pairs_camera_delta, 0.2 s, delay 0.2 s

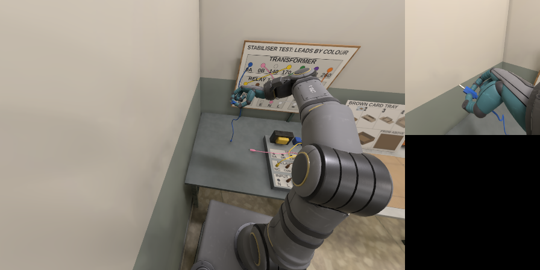R 115 -114 507, -71 64 28, -40 -70 58, 3, tips 16 27 91, 16 47 92, 5 38 53. Base. Camera 763, 0 -64 -77

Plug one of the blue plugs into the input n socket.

position x=+0 y=+0 z=+0 rotation rx=-0.1 ry=+0.0 rz=+0.0 grip=-3 thumb thumb_x=+1 thumb_y=+6 thumb_z=-3 index index_x=+1 index_y=-4 index_z=-2 middle middle_x=+0 middle_y=+0 middle_z=+0 | base forward=-54 left=-5 turn_left=+0.0
